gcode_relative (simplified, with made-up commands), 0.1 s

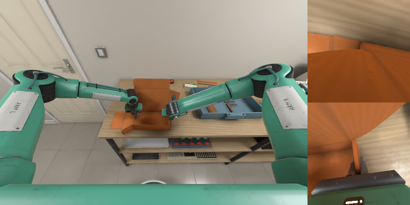R 590 -110 891, 47 -1 -88, -1 -100 0, 10. L 597 133 877, 7 0 -100, 1 -100 0, 2. Base. Head 0 46. Camera 134 0 1494, 70 0 -72, 0 -100 0

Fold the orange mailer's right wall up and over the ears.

T1 G91 G1 X-0.1 Y0.4 Z-6.0 A0.0 B0.0 C0.0 S8.9
T2 G91 G1 X-0.5 Y-0.1 Z0.4 A0.0 B0.0 C0.0 S0.0
